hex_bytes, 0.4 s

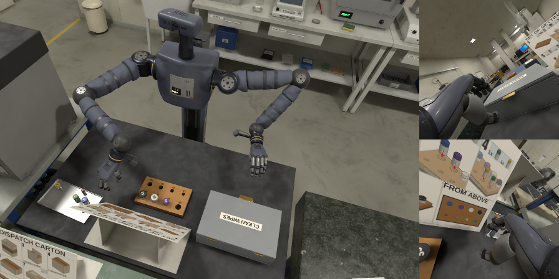R -370 1100 618, 0 100 0, -66 0 -75, 35, tips 15 22 124, 24 72 125, 6 72 125, -10 40 66, -22 40 59. L 266 1047 673, -5 70 -72, 4 72 69, 50, tips 15 -15 124, 21 -79 126, 4 -79 125, -12 -80 122, -27 -82 110. Base. Camera 2005, 5 77 63, 100 -6 0

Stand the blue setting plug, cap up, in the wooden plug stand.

5D7AF881D8067F1AB1A248008008008008008008008008008008008008008008008008008008008008007C1800800800800800800800800800800800800800800800800800800
